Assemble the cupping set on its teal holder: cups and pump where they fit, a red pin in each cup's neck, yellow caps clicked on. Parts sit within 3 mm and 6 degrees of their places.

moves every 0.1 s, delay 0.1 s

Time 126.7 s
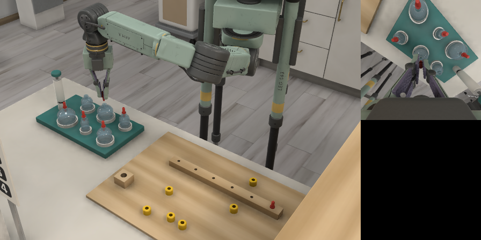C535 R440687553500600500400500494007e519639512

hold
hold
hold
R500503500
R501507500
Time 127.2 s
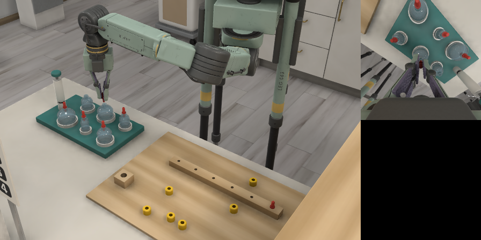C535 R440688553500600500400500494007e519639511

R501511500
R500511500
R500510500
R500508500
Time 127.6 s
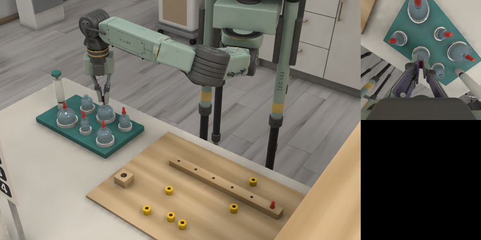C535 R440691553500600500400500494007e519640510

hold
hold
hold
R500501500500500500514
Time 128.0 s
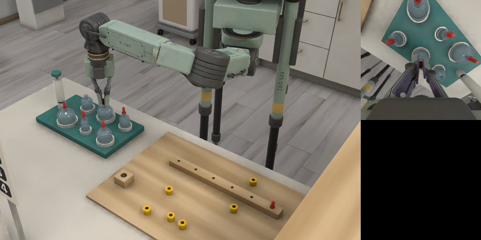C535 R440693553500600500400500494007e519641510

hold
hold
hold
hold
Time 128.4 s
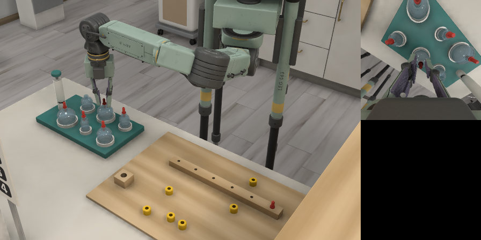C535 R440694553500600500400500494021e519641510

hold
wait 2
R500491500
R501481499
R504470496
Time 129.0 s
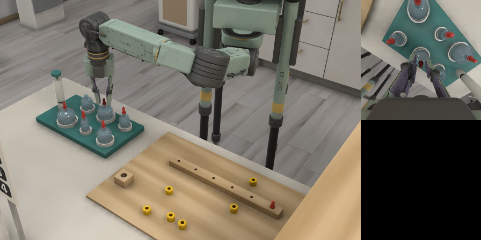C535 R440691553500600500400500494021e519641510

R510464491
R522468481
R534477472
R541490465
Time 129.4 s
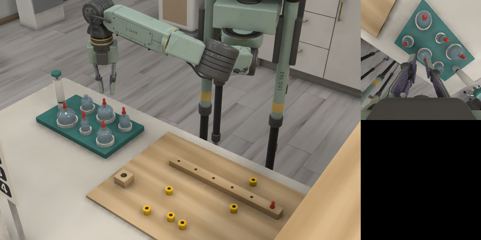C535 R444680549500600500400500494021e524636511

R543499464
R544505463
R543507464
R544508464
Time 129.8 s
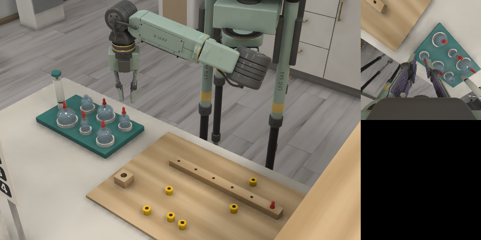C535 R463678533499600500400499494021e544639505

R544508463
R543508464e548512501
R542508464e550500509
R543508464e549500512
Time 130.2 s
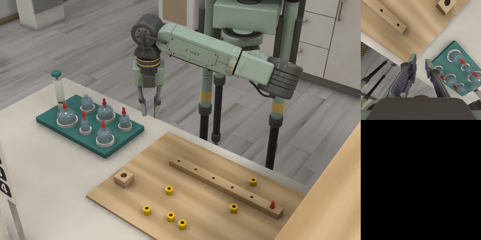C535 R481681518499600500400499494021e565645503

R543507464e545505512
R543507464e544501516
R542507464e540499517
R543507464e536506515
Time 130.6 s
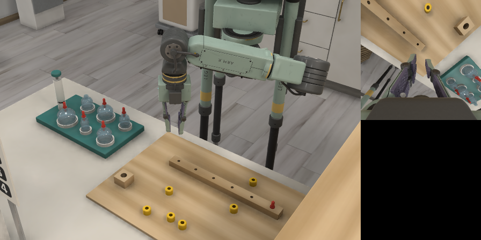C535 R496684505499600500400499494021e584646509

R543507464e533504517
R543508464e530498520
R542507464e527500518
R542507464
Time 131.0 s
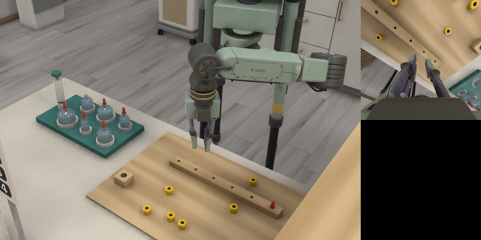C535 R516687488500600500400500494021e598647516

R543507464
R543507464e517502513
R542507465e514494514
R543507464e511497511
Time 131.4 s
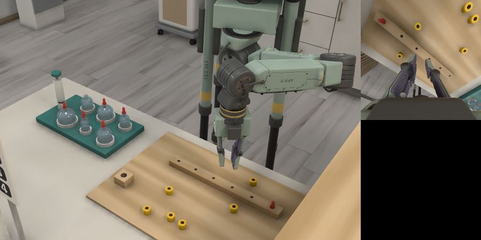C535 R532690475499600501400500494021e607650521

R543508463e509506506
R543510464e506509502
R540511466
R531512474
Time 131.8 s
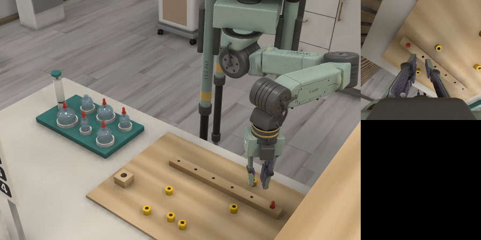C535 R551694459500600501400500494021e611651524

R521512481
R512511489
R504510496
R500506499
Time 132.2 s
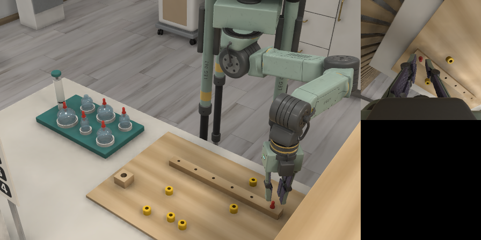C535 R559698452500600500400500494021e612654524

hold
R500500500
hold
hold
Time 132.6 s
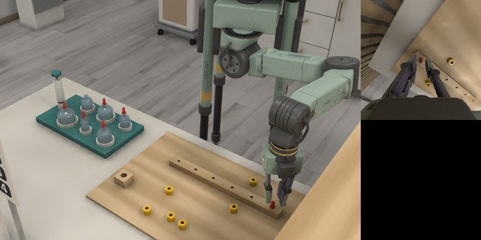C535 R559700452500600500400500494021e612655524

hold
R500504500
R500508500
R500511500
R500512500
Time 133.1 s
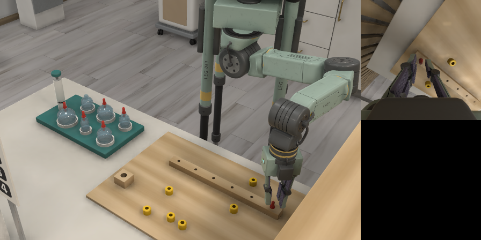C535 R559701452500600500400500494021e612655524

R500511500
R500508500
R500504500
hold
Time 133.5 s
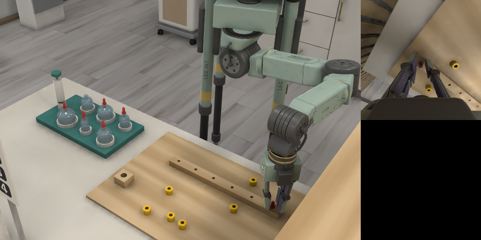C535 R559706452500600500400500494021e613657524

hold
R500500500500500500486
hold
hold
hold
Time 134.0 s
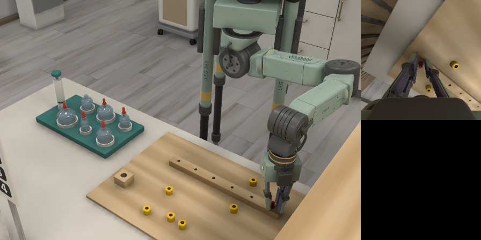C535 R559706452500600500400500494015e613658524

hold
hold
hold
R500500500500500500497
hold
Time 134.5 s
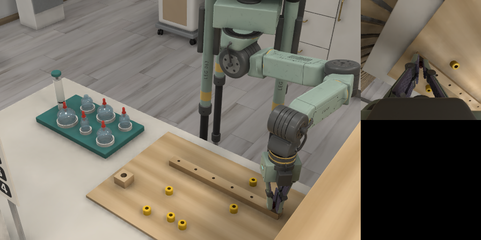C535 R559706452500600500400500494007e613658524

hold
hold
hold
R500492500
R499482501
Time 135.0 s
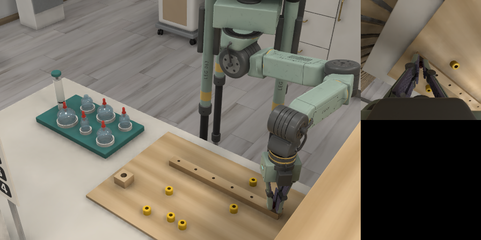C535 R559706452500600500400500494007e613658524

R496469503
R490462506
R478461513
R466469521
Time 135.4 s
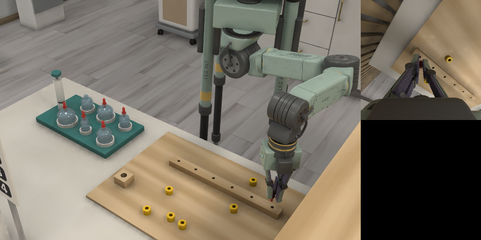C535 R558695453500600500400500494007e611652524

R456480527
R453489528
R452495529
R452497530
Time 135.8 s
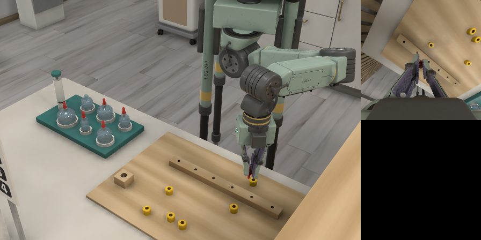C535 R541685463500600499400500494007e606646522

R452497530
R451498530
R452498530e477489490
R452498531e475488490
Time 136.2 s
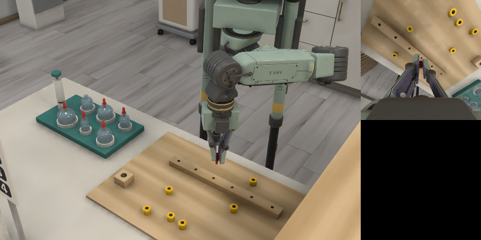C535 R522684475500600499400500494007e599643518

R453497532e473488490
R453498533e471490489
R454498534e469492489
R454498535e466503484
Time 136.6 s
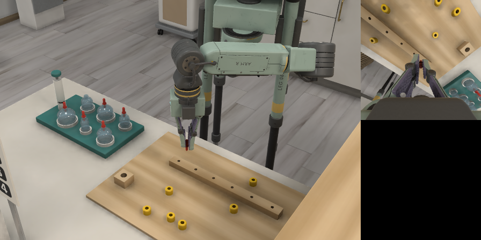C535 R503683488501600500400501494007e588638514

R455498535e464505484
R455498535
R456497536
R456497538e457504489
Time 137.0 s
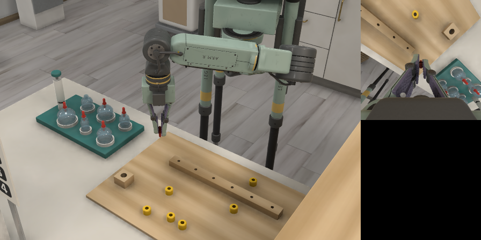C535 R484682503500600500400500494007e573637508

R457498539e455506490
R458498539
R460498539
R461497540e454500502
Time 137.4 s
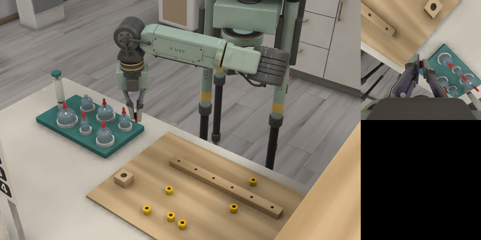C535 R467681518500600500400500494007e554637506

R461498540e451507501
R460498542e451504505
R461498542
R462498543
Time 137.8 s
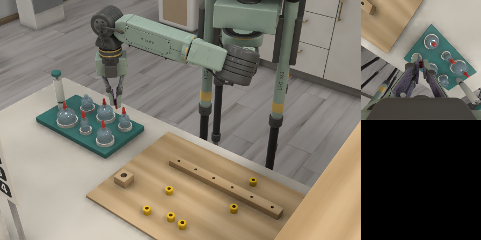C535 R453680533501600500400501494007e534637507

R462498542
R462499541e453504519
R463503540e453513518
R466508538e457513519
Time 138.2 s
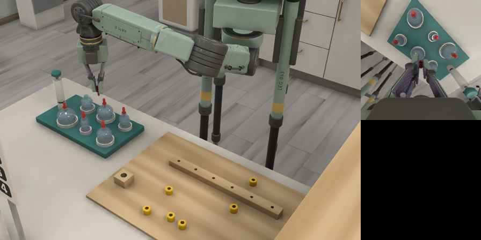C535 R435680552501600500400501494007e515636515

R474513529
R483517519
R492516508
R497511502
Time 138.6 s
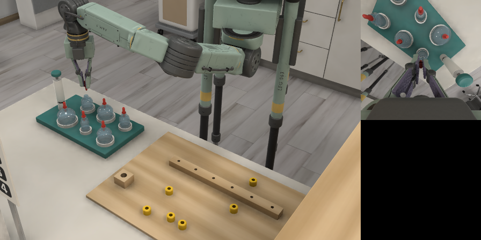C535 R424684565501600500400501494007e501640521

R500506500
hold
hold
hold
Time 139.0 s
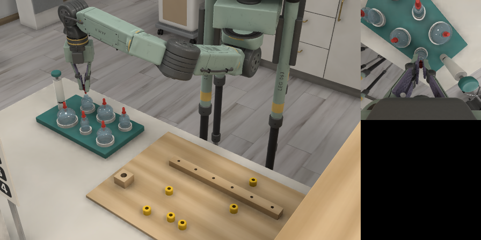C535 R423688566500600500400500494007e500641521

hold
R500504500
R500508500
R500511500
R500510500
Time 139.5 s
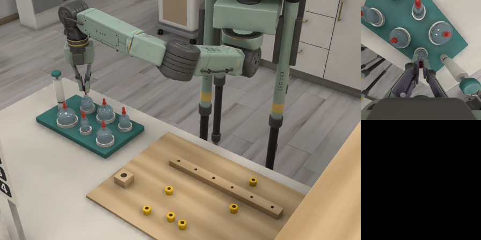C535 R423689566500600500400500494007e500642521

R500509500
R500508500
hold
hold
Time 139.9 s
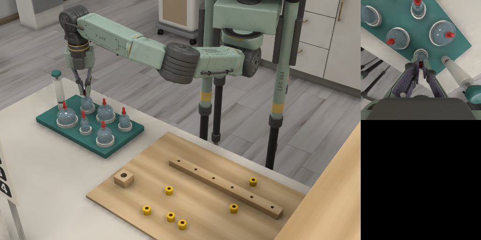C535 R423693566500600500400500494007e500644520

hold
R500501500500500500514
hold
hold
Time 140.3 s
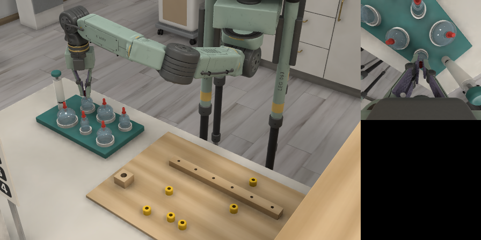C535 R423693566500600500400500494008e500644520

hold
hold
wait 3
R500492500
R501483498
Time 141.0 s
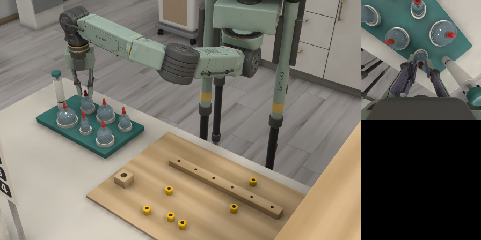C535 R423693566500600500400500494021e500644520

R506475491
R514473482500500500504
R523480469
R530489460500500500509
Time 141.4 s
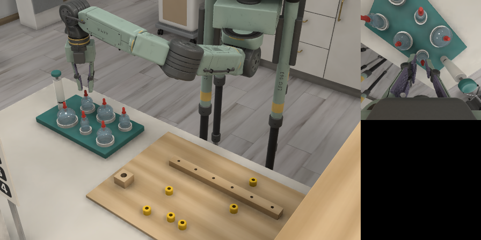C535 R425685562500600500400500494022e503640519

R533498455
R532503456500500499506
R533504455500500499500
R534505455
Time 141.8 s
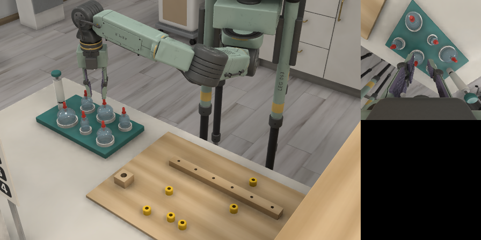C535 R438682545499600500400499494034e519641510

R534504455
R533505456
R534505454
R534505455
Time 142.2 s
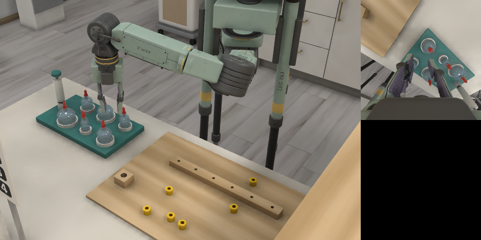C535 R450684529500600500400500494034e537644504

R534504455
R532504456
R532505455e538494503
R533505455e536492505
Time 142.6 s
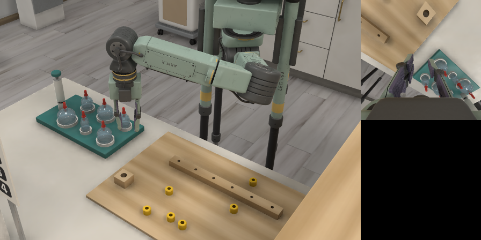C535 R465686509500600500400500494034e552649501

R534504456e532499504
R534505455e528507502
R532508456
R531512458
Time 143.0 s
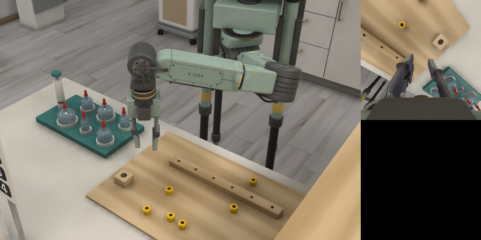C535 R479688490500600500400500494034e566648503

R529521462
R524528468
R516530478
R508526489
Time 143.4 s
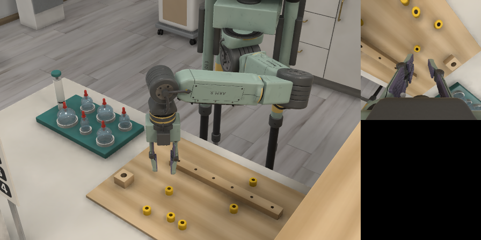C535 R491696474500600501400500494034e574654503

R502519497
R500513499
R500506500
hold
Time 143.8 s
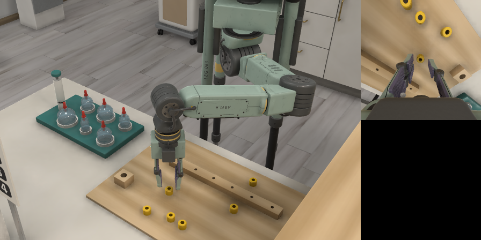C535 R493705471500600500400500494034e576658502

hold
hold
hold
R500504501
R501508501
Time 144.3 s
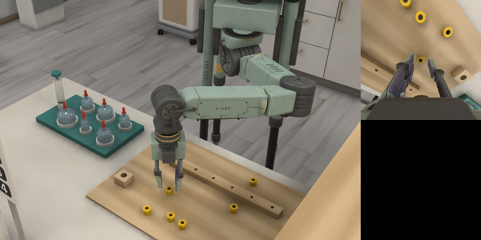C535 R493705471500600500400500494034e576658502

R501512501
R500512500
R500511500
R500508500
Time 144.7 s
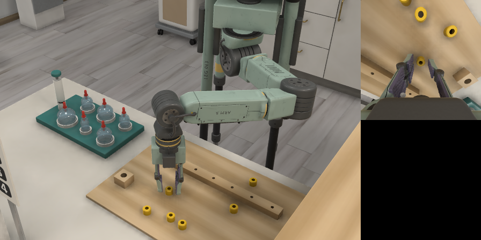C535 R493710472500600500400500494034e577660502

R500504500
hold
R500500500
R500500500500500500465
hold
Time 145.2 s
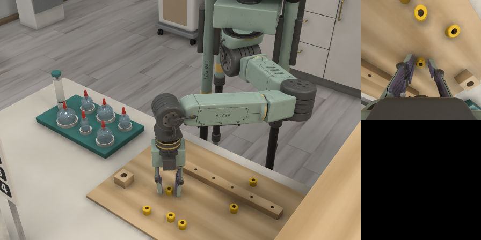C535 R493711472500600500400500494034e577661502

hold
hold
hold
hold
